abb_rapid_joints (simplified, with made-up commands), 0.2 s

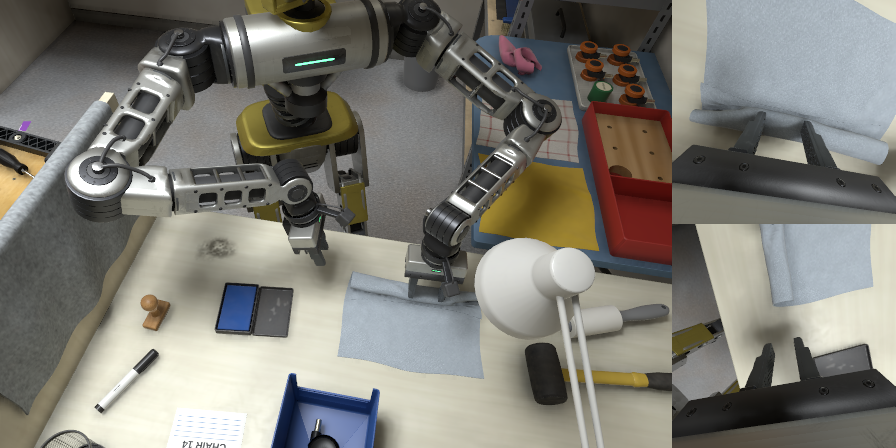R joints 87 35 -107 127 -111 64 -149, 327 -52 841, 10 22 -97, 91 -42 0, 28. L joints 66 38 -87 99 -113 77 -143, 445 139 781, 8 -4 -100, -42 -91 0, 50. Torso joints 381. Base. Camera 845 -198 1632, -58 20 -79, 30 95 2
T_ROB_R: MoveAbsJ [87.3,34.8,-107.4,126.6,-110.7,64.2,-148.7], v10, fine, tool0;
T_ROB_R: g_MoveTo 28.2;
T_ROB_L: MoveAbsJ [66.3,38.0,-86.6,98.8,-113.3,77.3,-142.9], v10, fine, tool0;
T_ROB_L: g_MoveTo 50.0;
Set_torso [380.6];
Set_base [0.0,0.0,0.0];

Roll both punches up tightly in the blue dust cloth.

T_ROB_L: MoveAbsJ [67.0,39.7,-86.2,101.7,-112.9,78.3,-141.9], v80, fine, tool0;
Set_base [0.0,0.1,0.0];
